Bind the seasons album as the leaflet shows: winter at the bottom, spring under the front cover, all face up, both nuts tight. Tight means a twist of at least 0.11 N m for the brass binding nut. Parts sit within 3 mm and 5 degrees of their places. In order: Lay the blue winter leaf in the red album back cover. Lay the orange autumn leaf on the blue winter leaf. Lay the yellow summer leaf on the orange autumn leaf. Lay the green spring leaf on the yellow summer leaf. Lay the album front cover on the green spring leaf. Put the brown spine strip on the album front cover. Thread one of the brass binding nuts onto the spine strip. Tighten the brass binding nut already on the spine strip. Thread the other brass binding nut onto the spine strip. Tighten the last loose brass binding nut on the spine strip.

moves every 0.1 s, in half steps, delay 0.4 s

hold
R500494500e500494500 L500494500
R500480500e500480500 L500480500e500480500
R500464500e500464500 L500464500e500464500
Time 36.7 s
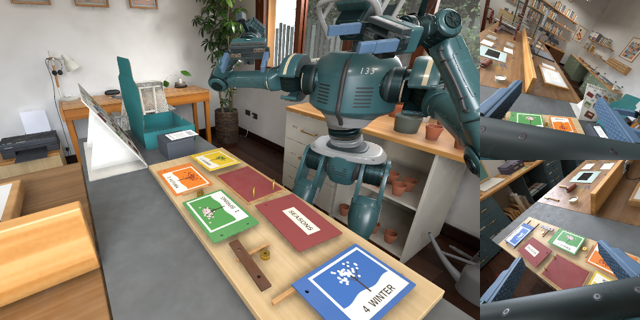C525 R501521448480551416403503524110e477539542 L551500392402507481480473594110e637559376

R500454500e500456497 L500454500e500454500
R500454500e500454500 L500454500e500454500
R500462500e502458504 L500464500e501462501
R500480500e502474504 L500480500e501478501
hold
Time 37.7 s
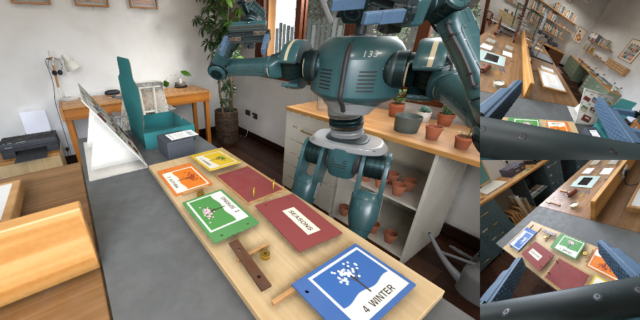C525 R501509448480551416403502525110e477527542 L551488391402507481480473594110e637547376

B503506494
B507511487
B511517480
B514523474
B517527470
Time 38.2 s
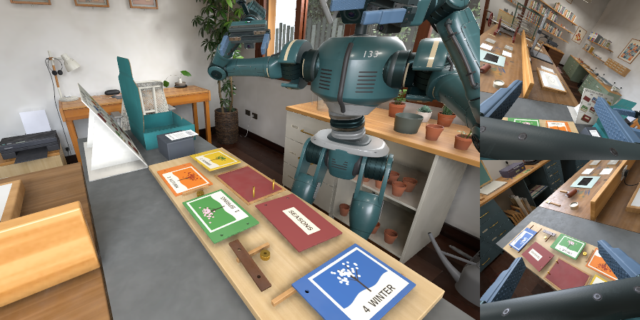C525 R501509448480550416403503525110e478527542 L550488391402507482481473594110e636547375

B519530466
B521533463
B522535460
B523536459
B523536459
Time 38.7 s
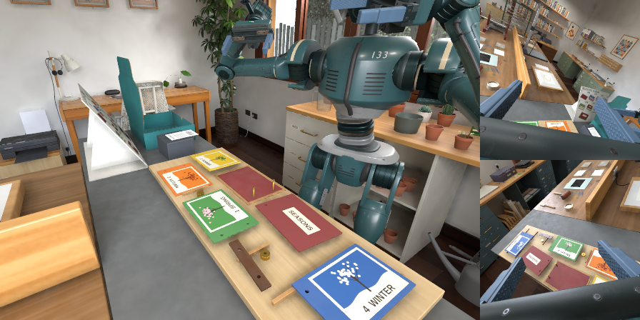C525 R502509445473550418406502533110e485527541 L547488384401507490489473596110e632547363

B522534461
B521532464
B519529467
B516525471
B513520476
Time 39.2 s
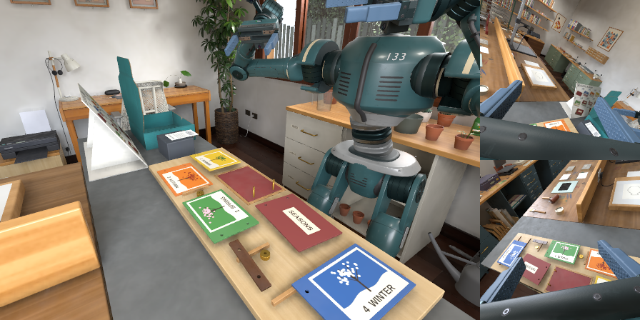C525 R504509439460551424412502548110e504527536 L537488372400507507504473596110e617547335

B509516482
B506511488
hold
hold
hold
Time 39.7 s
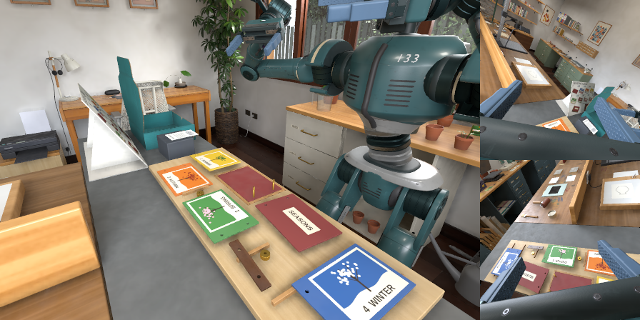C525 R504509435452551428418503557110e514527532 L531488365402507517514473595110e606547321

hold
L501500498
hold
hold
R508512486500500494460 L504514495502500494460
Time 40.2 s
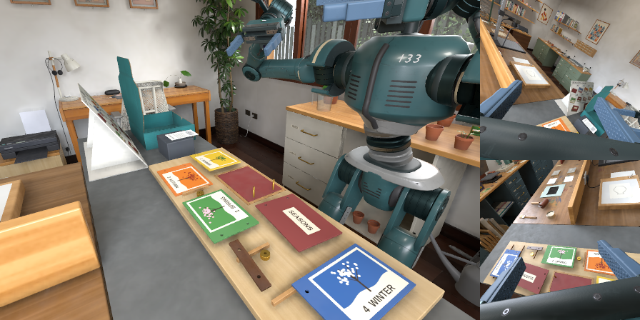C525 R504509435452551429418503557110e515527531 L530488365402507517515473595110e605547320

R515528465502498488460 L508532486506502490460
R527546440503496482460 L513554473511504483460
R535560426503498475460 L520572465515504478460
R540566417503498471460 L523582462517504472460
R543568416503496469460 L523584462518506470460
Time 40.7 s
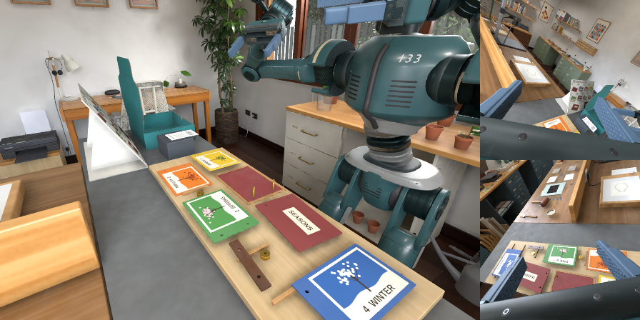C525 R505512432454553429418506557096e511528527 L531491363402510518514471595100e607548319

R543570416503496469460 L523584462517506472460
R545570416503496469500 L523584462517504472466
R545568415503496469500 L523584462518504470500
R545566416503496471500 L525582462518506470500e550526509
R545568416503496469500 L525582462518506470500e548524510
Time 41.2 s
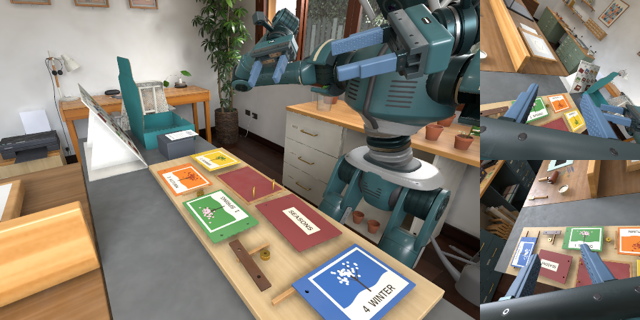C525 R515527413470564429420523555056e502533507 L536509355407527525510455589060e620556318

R545566416501496468500 L525582462517504472500e543520510
R545564416501496468500 L523582462517504472500
R543562416503496471500 L525582462517506472500
R544560414503496471500 L525582462518506470500
R546560413501496468500 L526582461518504470500
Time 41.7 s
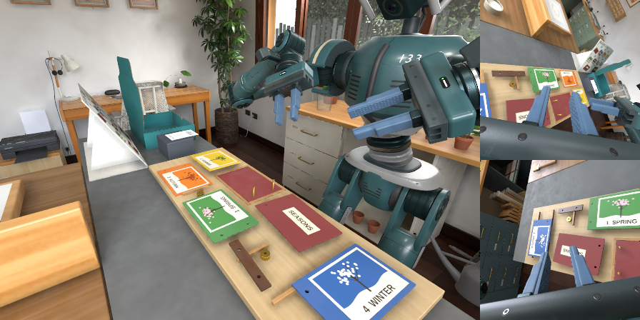C525 R527545390492572431428544554029e500545485 L543532344418545535501439580030e635564320

R544558414501498468500 L526580461517504472500
R541558415501498468500 L527580463517504472500
R544560414501496468500 L528580461518504470500e505504504
R543560416501496468500 L526580461518506470500
R540560419503496471500 L525578462517506472500
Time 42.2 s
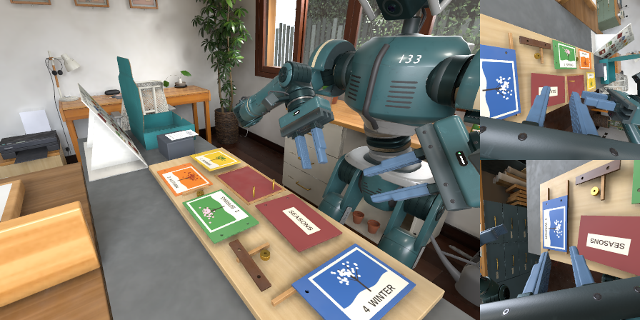C525 R539562367515573433441561553029e506557466 L550554334433557547487428569030e645567322

R536558424502498473500 L524572466514504473500
R526550444501498481500 L519554473510502480500
R515538467499500487500 L511534483507502488500
R503520486 L505518491503502493500
R498508495
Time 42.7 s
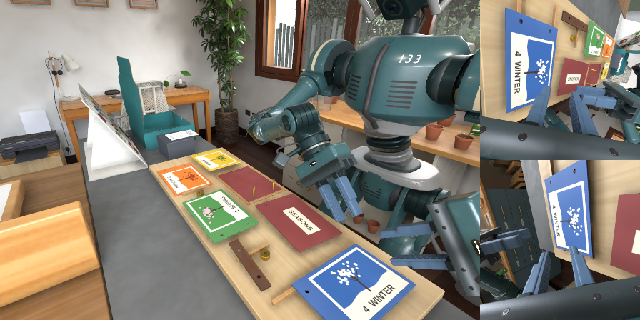C525 R551578345536568436458573554029e517566451 L557575324452563560471423557030e646568323

R498500499500500500500
L500500500
hold
R498500499
hold
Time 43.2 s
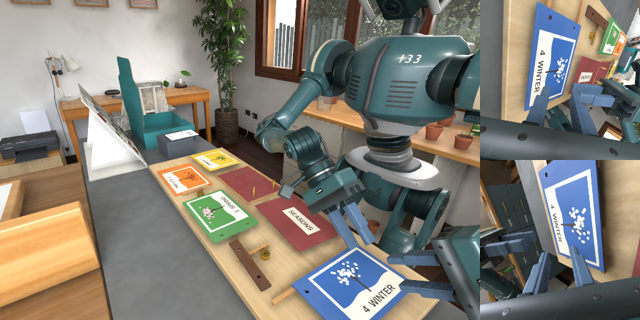C525 R554586339542564436465577554029e523569445 L559582321458564564465423554030e645567323

R499508502
R500516506
R501520509
R499518508
R500518506
R500520506
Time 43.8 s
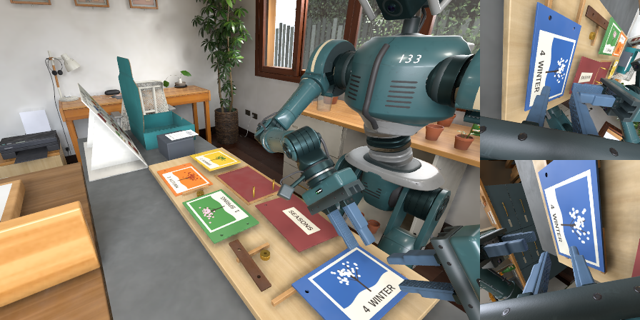C525 R554587339542564436465577554029e524570446 L559582321458565564465424554030e645567323

R501520509
R499518508
R500512504
hold
hold
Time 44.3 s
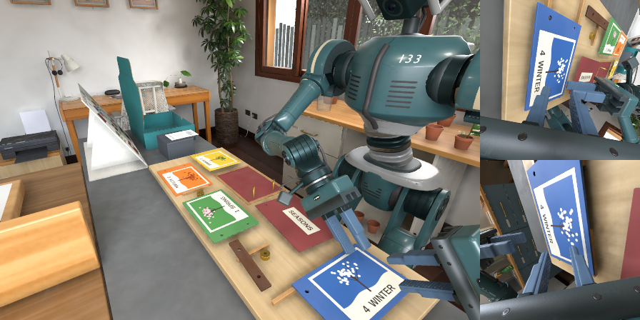C525 R554592341542564436465577554029e524572449 L559582321458565564465424554030e645567323

R502502507
R504502519
R505502527
R505502532 L500500500
R505502532
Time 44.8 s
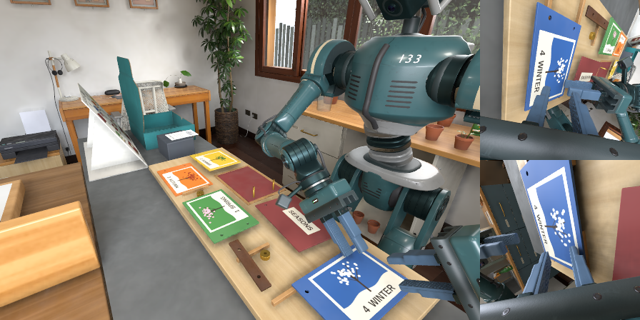C525 R554593342542564436465577553029e524573450 L559582321458565564465424554030e645567323

R506502530
R504504523
R502504511
R501504503
R500504500
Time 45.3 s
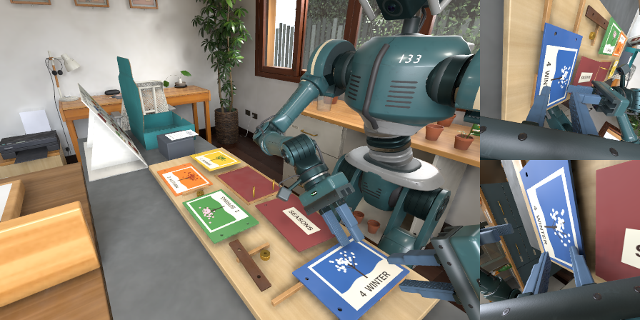C525 R556593349542564436465577553029e523575456 L559582321458565564465424554030e645567323

hold
hold
hold
L499506504
L499516508500498500500
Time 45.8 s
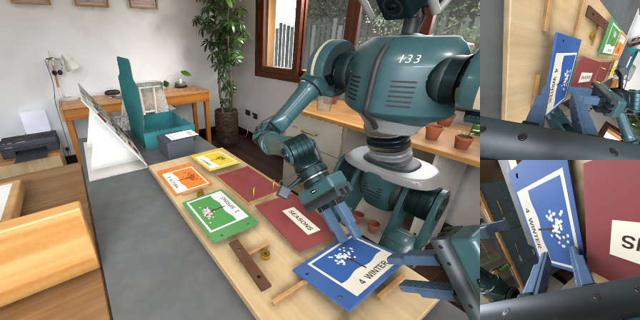C525 R556594352542564436465577554029e522576458 L559582321458565564465424554030e645567323

L498526512
L496532516500496500500
L493534519
L495530519502498501500
L490522520
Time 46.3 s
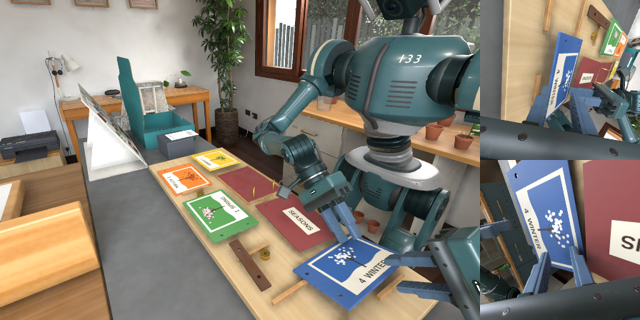C525 R556594352542564436465577554029e522576458 L559584322458565563464424554030e645568323

L488516519500498500500
L487512517
L489510517
L491508514
L494506510e495510509
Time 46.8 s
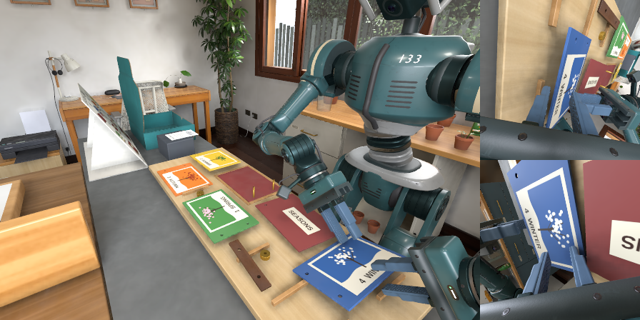C525 R556594352542564436465577554029e522576458 L557592328456564563463423553030e647572326

hold
hold
hold
L500500500500500500470
hold
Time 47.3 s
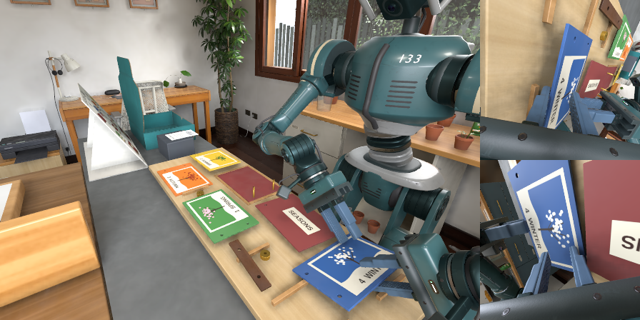C525 R556594352542564436465577554029e522576458 L555594331456564563463423553030e646574328

hold
hold
hold
hold
R498494506 L501498498500500500500
R490480515 L501486498505500504500
